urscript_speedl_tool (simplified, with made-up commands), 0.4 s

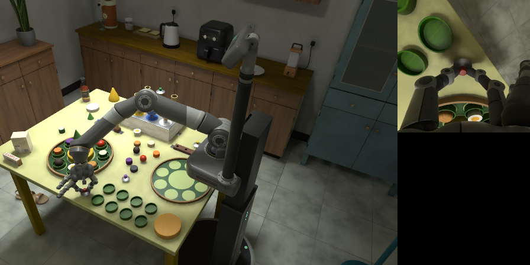R -511 1245 1091, -6 100 -2, -93 -6 -35, 13, tips 0 -21 175, 30 121 160, 0 15 178, -30 122 159. Base. Camera 2133, 5 60 80, 100 -8 0

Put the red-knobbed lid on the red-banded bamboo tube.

speedl(in_tool([-0.034, -0.041, -0.093, 0.00, 0.00, 0.00]), a=5)
rq_move(255)
set_thumb([0.000, 0.004, -0.001])
set_index([0.000, -0.023, 0.016])
set_middle([0.000, -0.003, -0.001])
set_ring([0.000, -0.023, 0.016])
set_base([0.000, 0.000, 0.000])
